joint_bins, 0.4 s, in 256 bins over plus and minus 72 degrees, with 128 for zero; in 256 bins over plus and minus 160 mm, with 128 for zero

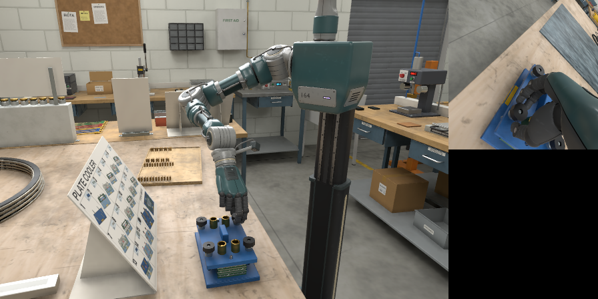R joints 56 43 -83 109 56 -47 5, 463 -5 85, 3 -2 -100, 45 89 0, 29, tips 15 26 124, 24 71 126, 6 69 126, -10 42 56, -22 42 51. Torso joints 874. Base. Camera 1042 529 545, -67 -67 -32, -71 71 0

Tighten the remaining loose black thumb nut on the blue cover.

137 118 126 104 189 111 32 76 128 129 128 128 125 128 128 126 128 128 127 134 128 126 133 128 128 128 128
